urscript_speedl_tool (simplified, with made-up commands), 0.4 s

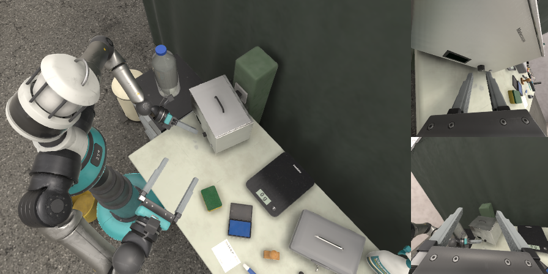R -75 738 234, 45 7 89, 80 40 -44, 80. L -64 1174 559, 85 48 -22, 27 -75 -60, 30. Camera 1988, -1 91 41, 100 1 0

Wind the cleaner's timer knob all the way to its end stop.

right: speedl(in_tool([0.000, 0.000, 0.000, 0.00, 0.00, 0.00]), a=5)
right: rq_move(0)
left: speedl(in_tool([0.000, -0.004, 0.003, 0.01, 0.01, 0.00]), a=5)
left: rq_move(158)
